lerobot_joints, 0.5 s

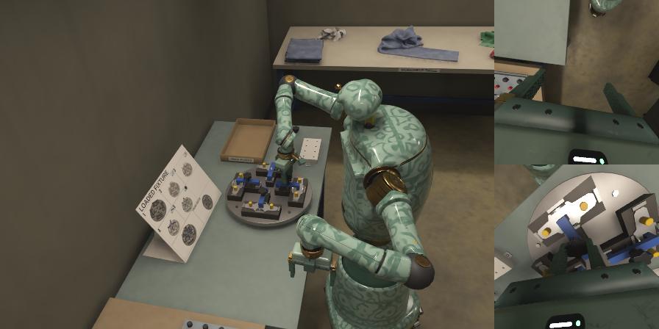R joints 116 39 -114 129 -112 84 -82, 368 -145 949, 0 0 -100, 57 82 0, 34. L joints 132 94 -107 121 -133 133 -131, 341 451 1045, 0 0 -100, -94 34 0, 110. Torso joints 302. Base. Camera 453 1275 2126, 4 -79 -61, -100 1 -9
{"right_j1.pos": 116.3, "right_j2.pos": 39.0, "right_j3.pos": -114.4, "right_j4.pos": 129.4, "right_j5.pos": -111.8, "right_j6.pos": 84.4, "right_j7.pos": -82.4, "right_grip.pos": 31, "left_j1.pos": 132.2, "left_j2.pos": 94.5, "left_j3.pos": -107.3, "left_j4.pos": 121.3, "left_j5.pos": -132.6, "left_j6.pos": 132.7, "left_j7.pos": -130.9, "left_grip.pos": 100, "t1.pos": 301.9, "forward.pos": 0.0, "left.pos": 0.0, "turn_left.pos": 0.0}

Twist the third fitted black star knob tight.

{"right_j1.pos": 110.9, "right_j2.pos": 40.6, "right_j3.pos": -108.3, "right_j4.pos": 129.5, "right_j5.pos": -116.3, "right_j6.pos": 90.8, "right_j7.pos": -21.2, "right_grip.pos": 22, "left_j1.pos": 132.3, "left_j2.pos": 94.4, "left_j3.pos": -107.2, "left_j4.pos": 121.2, "left_j5.pos": -132.7, "left_j6.pos": 133.0, "left_j7.pos": -131.1, "left_grip.pos": 100, "t1.pos": 300.9, "forward.pos": -0.1, "left.pos": 0.0, "turn_left.pos": 0.0}
